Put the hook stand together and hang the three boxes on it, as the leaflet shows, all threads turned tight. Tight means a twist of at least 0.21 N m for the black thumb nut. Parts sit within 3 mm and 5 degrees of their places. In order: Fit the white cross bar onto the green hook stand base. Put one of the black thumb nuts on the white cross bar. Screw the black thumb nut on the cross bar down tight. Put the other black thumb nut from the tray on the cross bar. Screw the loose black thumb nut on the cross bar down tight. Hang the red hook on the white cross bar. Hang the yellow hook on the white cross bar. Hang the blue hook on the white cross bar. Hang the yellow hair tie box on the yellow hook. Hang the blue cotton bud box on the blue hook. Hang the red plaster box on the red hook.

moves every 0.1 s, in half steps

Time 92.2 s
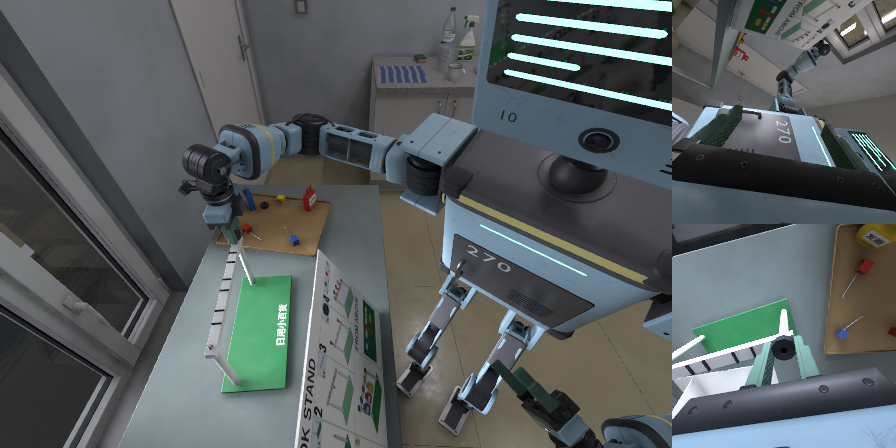C546 R432641378500600500512500599029e478601438 L579659306437473573488411456110e686670292

R500500500501618501500e500496503
R500500500501616501500
R500500500500616503500
R500500500500616503500
R500500500499616501500
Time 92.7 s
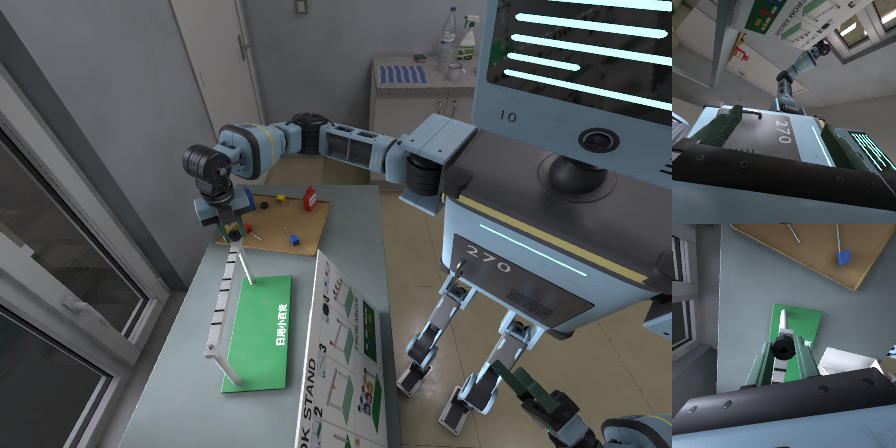C546 R432641378500600500594500534029e478601438 L579659306437473573488411456110e686670292

R500500500500608503500
R500500500500568503500
hold
R500500500501504501500
hold
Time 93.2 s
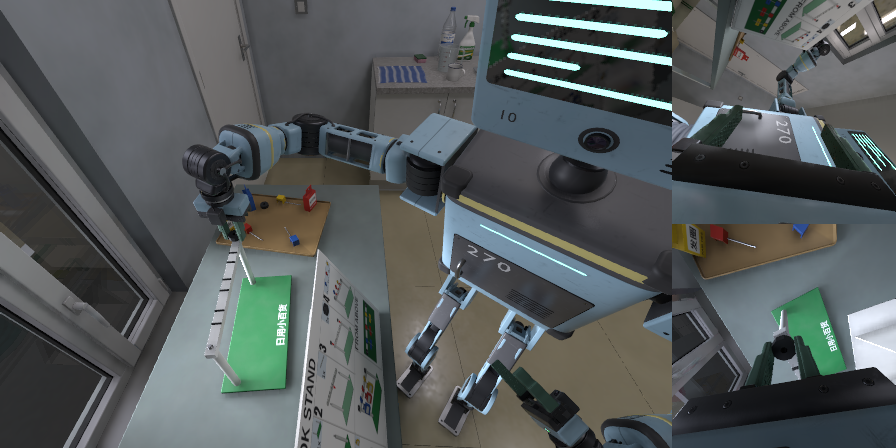C546 R432641378500600500598500482029e478601438 L579659306437473573488411456110e686670292

hold
R500500500501478501510
R500500500501452501500
R500500500501422501500
R500500500500396500500
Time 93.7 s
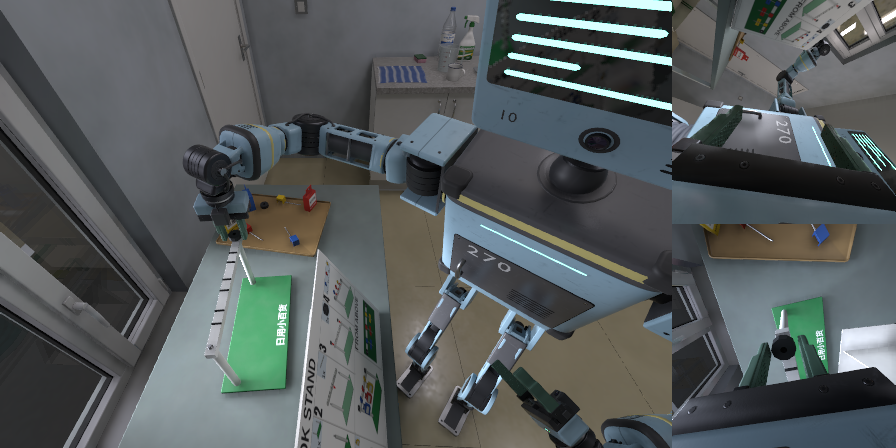C546 R432641378500600500599500517039e478601438 L579659306437473573488411456110e686670292

R499500501500386500500
R499500501500384500500e500496503
R500500500501382499500
R500500500503384500500
R500500500500384500500
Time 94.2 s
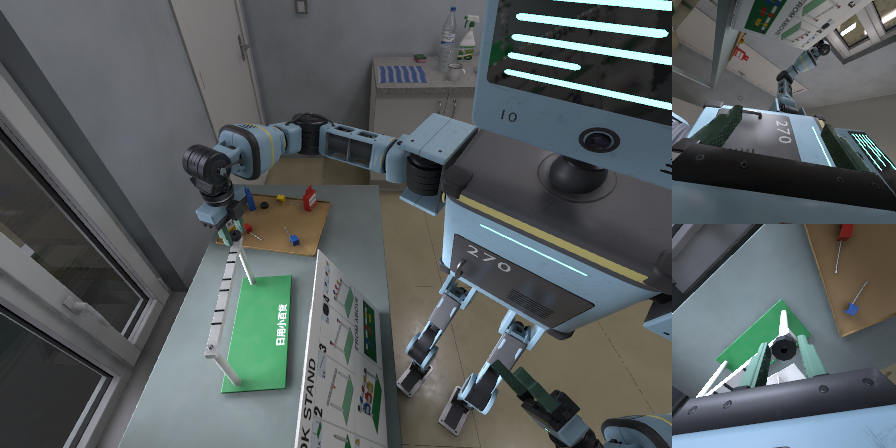C546 R432641378500600500541500591039e478601438 L579659306437473573488411456110e686670292

R500500500500382500500
R500500500500384500500
R500500500501384499500
R500500500501384499500
R500500500500384500500e500496503
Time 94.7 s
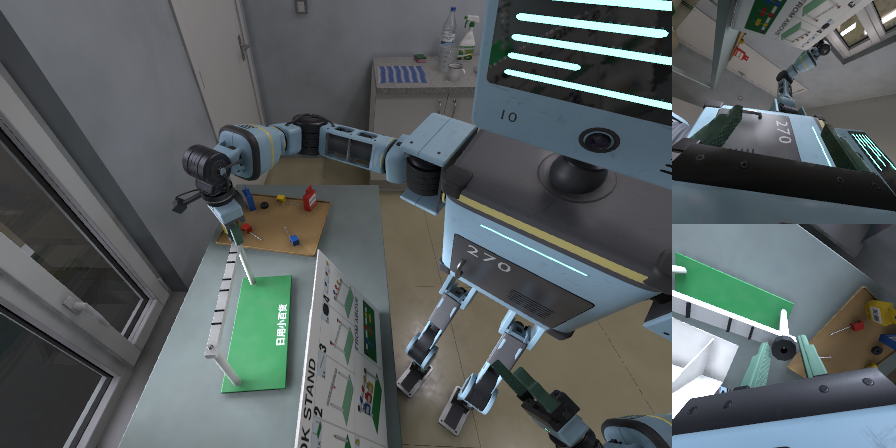C546 R432641378500600500428500570039e478602438 L579659306437473573488411456110e686670292

R500500500500384500500
R500500500500384500500
R500500500500384500500
R500500500500384500500
R500500500501382499500
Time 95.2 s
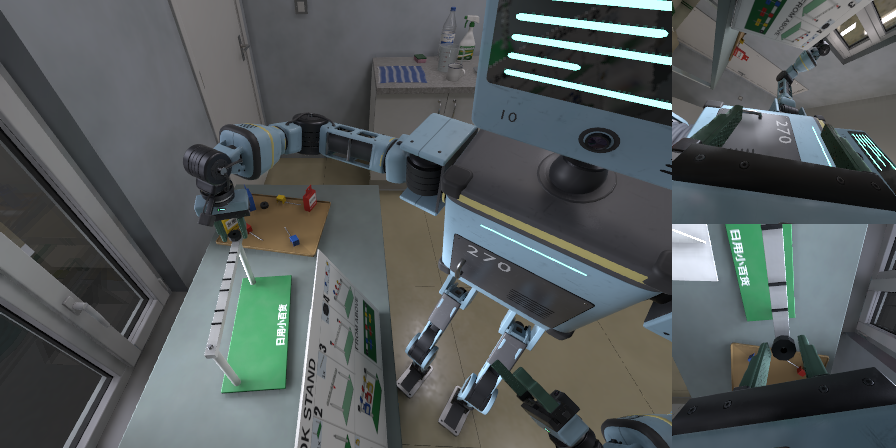C546 R432641378500600500405500468039e478601438 L579659306437473573488411456110e686670292

R500500500503382500500
R500500500500384500500
R500500500500384500500e500496503
R500500500501384499500
R500500500501382499500
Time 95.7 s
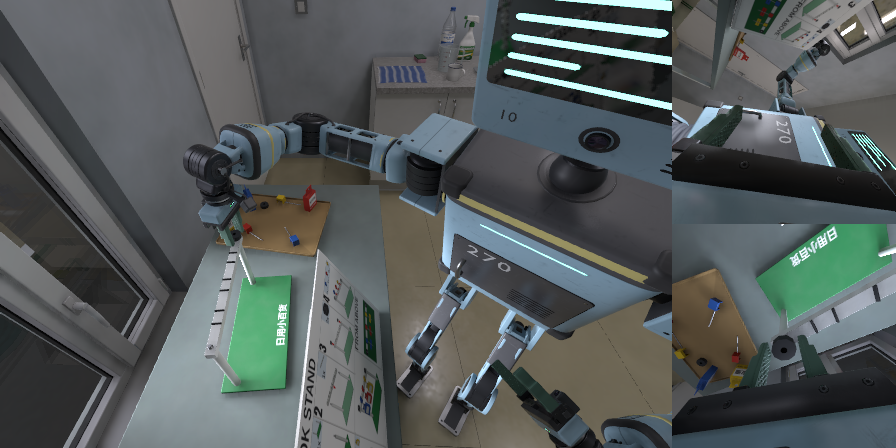C546 R432641378500600500476500403039e478601438 L579659306437473573488411456110e686670292

R500500500500384500500
R500500500500392500500
R500500500500432500500
R500500500500476500500
R500500500
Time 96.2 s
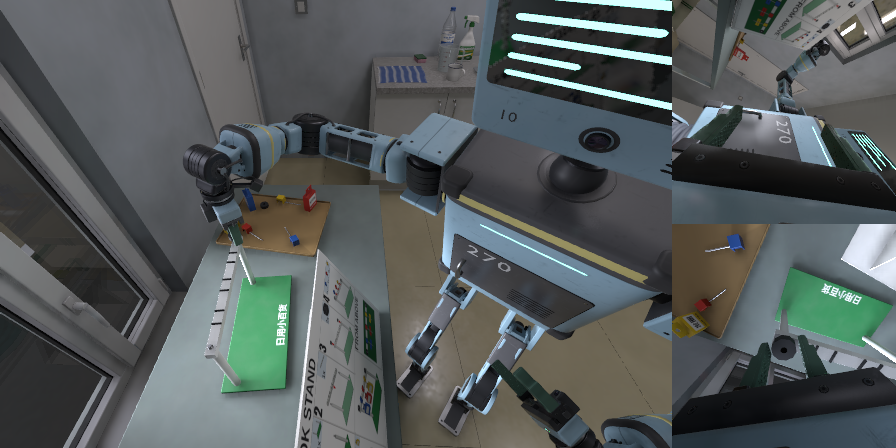C546 R432641378500600500557500418039e478601438 L579659306437473573488411456110e686670292

hold
R500500500501504501461
R500500500500522500500
R500500500500548500500
R500500500500578500500
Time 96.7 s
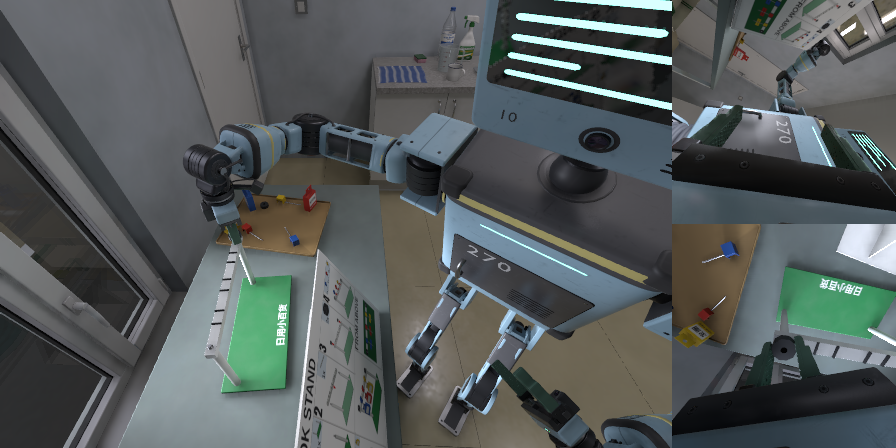C546 R432641378500600500542500409029e478601438 L579659306437473573488411456110e686670292

R500500500500602500500
R500500500500616500500
R500500500499616501500
R500500500499616501500
R500500500499616501500
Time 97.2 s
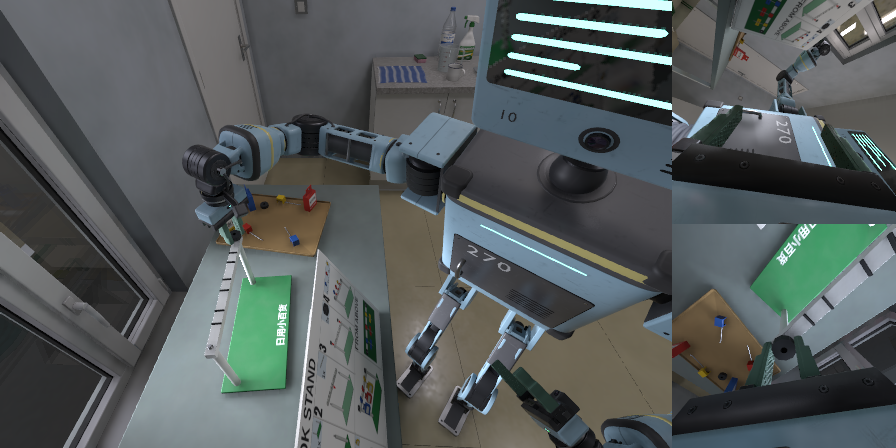C546 R432641378500600501452501413029e478602438 L579659306437473573488411456110e686670292

R500500500499616501500
R500500500499618501500
R500500500500618503500
R499500499498616504500
R499500499498616504500
